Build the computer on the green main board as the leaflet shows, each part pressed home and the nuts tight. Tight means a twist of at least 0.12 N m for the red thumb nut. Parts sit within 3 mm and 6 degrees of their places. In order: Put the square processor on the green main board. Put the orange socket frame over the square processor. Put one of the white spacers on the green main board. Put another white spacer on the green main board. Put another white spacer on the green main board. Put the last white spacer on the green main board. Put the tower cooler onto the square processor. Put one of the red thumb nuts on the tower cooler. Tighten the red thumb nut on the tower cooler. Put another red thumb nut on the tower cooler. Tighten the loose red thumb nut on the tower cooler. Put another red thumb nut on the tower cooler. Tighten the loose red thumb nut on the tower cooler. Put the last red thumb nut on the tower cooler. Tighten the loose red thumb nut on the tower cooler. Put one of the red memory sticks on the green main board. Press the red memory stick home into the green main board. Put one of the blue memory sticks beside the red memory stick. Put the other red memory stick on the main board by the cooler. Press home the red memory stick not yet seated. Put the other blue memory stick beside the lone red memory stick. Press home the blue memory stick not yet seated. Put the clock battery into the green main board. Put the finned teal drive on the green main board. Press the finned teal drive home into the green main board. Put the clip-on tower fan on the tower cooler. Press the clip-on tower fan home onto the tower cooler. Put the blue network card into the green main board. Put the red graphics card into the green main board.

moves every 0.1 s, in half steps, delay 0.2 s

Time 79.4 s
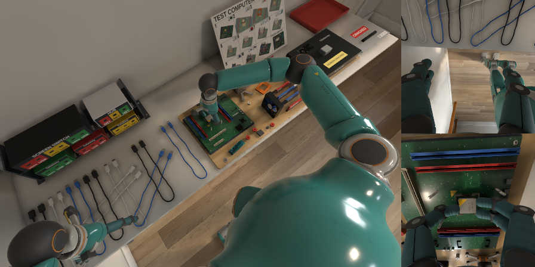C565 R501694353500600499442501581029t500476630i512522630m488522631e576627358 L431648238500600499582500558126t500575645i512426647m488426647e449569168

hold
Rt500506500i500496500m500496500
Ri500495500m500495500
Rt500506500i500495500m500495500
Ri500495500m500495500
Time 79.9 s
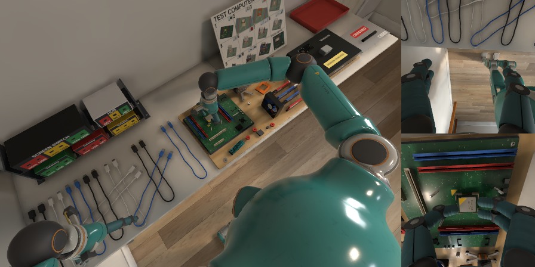C565 R501693353500600499442501581027t500478630i512521631m488522631e576626358 L431648238500600499582500558126t500575645i512426647m488426647e449569168

Rt500502500i500496500m500496500
Rt500502500
Rt500500498i500498499m500498499
Rt500505496i500495497m500494497
Rt500501499i500499499m500498499
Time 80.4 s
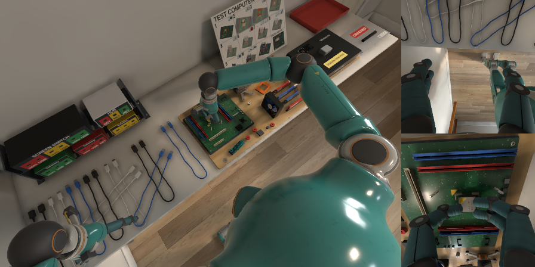C565 R501693353500600499442501581015t500483630i512515630m488515630e576626358 L431648238500600499582500558126t500575645i512426647m488426647e449569168

Rt500504499i500497499m500497499
Rt500499502i500502502m500503502
hold
R500502500
R500510500
R500520500
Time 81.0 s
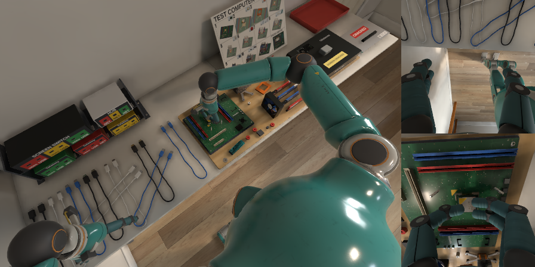C565 R501693353500600499442501581013t500485629i512514630m488515631e576626358 L431648238500600499582500558126t500575645i512426647m488426647e449569168

hold
R501510498
Rt500499501i500501501
hold
Ri500502501
hold
R503508499t500496502i500505502m500504502
R501500498t500495502e499492502
R501486498t500494502i500506502m500505502
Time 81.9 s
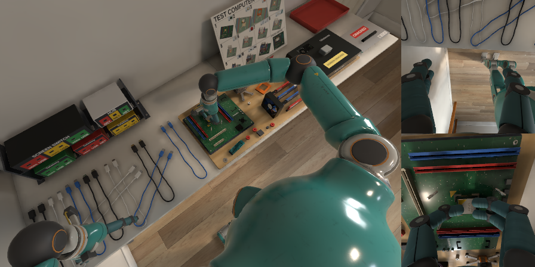C565 R501695354499600499442500581013t500485628i512514630m488515630e576627358 L431648238500600499582500558126t500575645i512426647m488426647e449569168

R502456501i500505501m500505501
R506428506500496500500t500499500i500501500m500501500
R530426519500476500500t500501499i500499499m500499499
R558436535500454500500t500502499i500498499
R584454551499434497500
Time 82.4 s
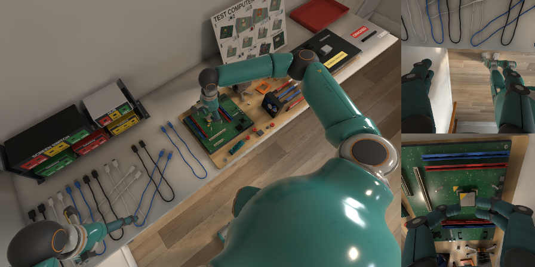C565 R502684354500600499439500579024t500479630i512520632m488520631e579620359 L431648238500600499582500558126t500575645i512426647m488426647e449569168

R596468558499424497500
R599476560500420500500e590474496
R599476560500420500500
R601478562501420498500
R599478560499418497500
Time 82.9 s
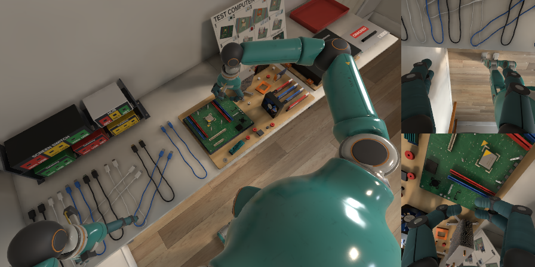C565 R526673369500600499404500527021t500481629i512519631m488518631e603613358 L431648238500600499582500558126t500575645i512426647m488426647e449569168

R599476560501418498500
R597478559500418500500
R594486557500418500500
R587500553501420498500
R562542540501446498500e529502488
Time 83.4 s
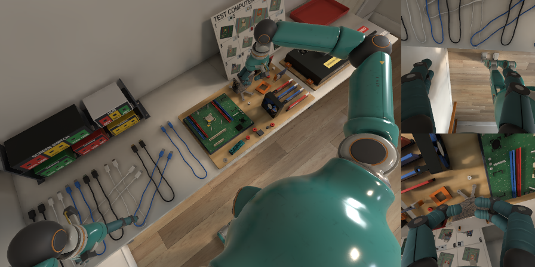C565 R552667385499600500411499454021t500481629i512519631m488518631e622609353 L431648238501600499582500558126t500575645i512426647m488426647e449569168

R535584523500476500500e511516498
R515600510500492500500
R503588502
R500560500
R500532500
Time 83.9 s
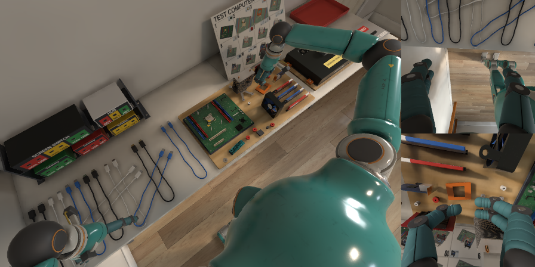C565 R564684393500600500431500427021t500481629i512519631m488518631e626614352 L431648238500600499582500558126t500575645i512426647m488426647e449569168

R500512500
R498504499
hold
hold
hold
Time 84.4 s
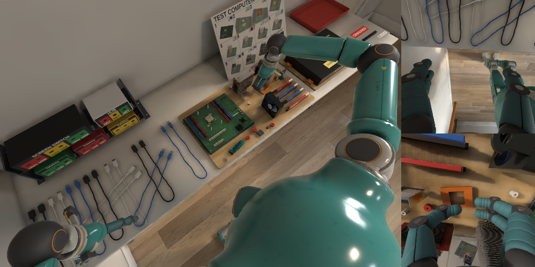C565 R564690393500600500431500428021t500481629i512519631m488518631e625616352 L431648238500600499582500558126t500575645i512426647m488426647e449569168

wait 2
R501518498
R502534497
R502538497
R500530500
R500520500
R500510500
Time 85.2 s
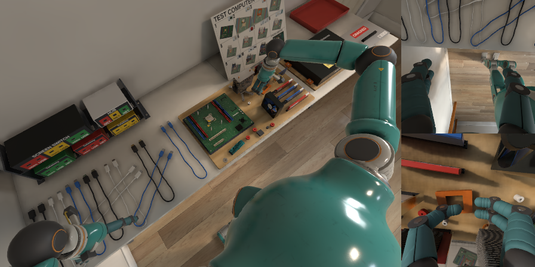C565 R565697392500600500431500428021t500481629i512519631m488518631e625619352 L431648238500600499582500558126t500575645i512426647m488426647e449569168

hold
R500502500
Rt500503500i500496500m500496500
Rt500504500i500495500m500495500
Ri500495500m500495500
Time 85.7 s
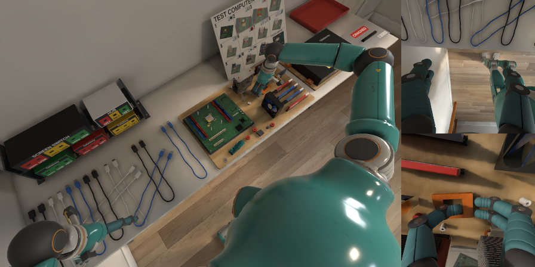C565 R565699392500600500431500428019t500481629i512518631m488518631e625619352 L431648238500600499582500558126t500575645i512426647m488426647e449569168

Rt500503500i500495500m500495500
Rt500503500i500495500m500495500
Rt500500499i500499499m500499499
Rt500504497i500496497m500496497
Rt500507495i500494496m500494496
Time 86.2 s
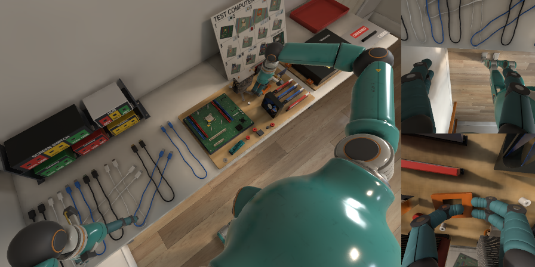C565 R565699392500600500431500428012t500484630i512513631m488513632e625619352 L431648238500600499582500558126t500575645i512426647m488426647e449569168

Rt500509494i500493496m500493496
Rt500510494i500492496m500492496
Rm500491496
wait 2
R500494500
R500486500
R500480500
R500474500
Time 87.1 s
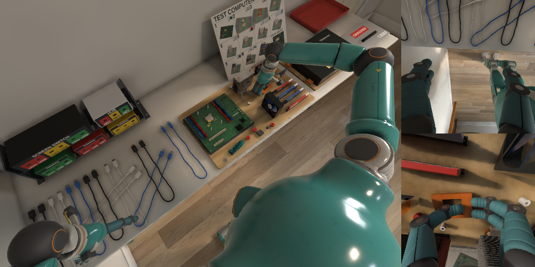C565 R565697392500600500431500428012t500484630i512513631m488513631e625619352 L431648238500600499582500558126t500575645i512426647m488426647e449569168

R500452500
R500428500
R500404500
R498390499e504454493
R492388495498496499500
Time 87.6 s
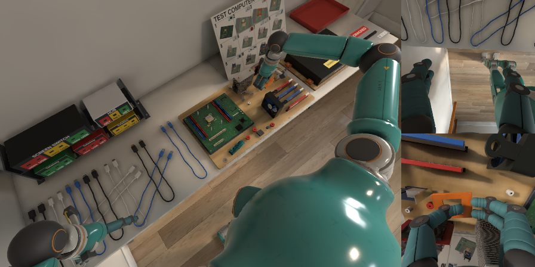C565 R565682392499600500431500428012t500484630i512513631m488513631e627613351 L431648238500600499582500558126t500575645i512426647m488426647e449569168

R481398485498488499500
R450444463498468499500
R419488441501446498500
R405512433501436498500
R404514432500436500500
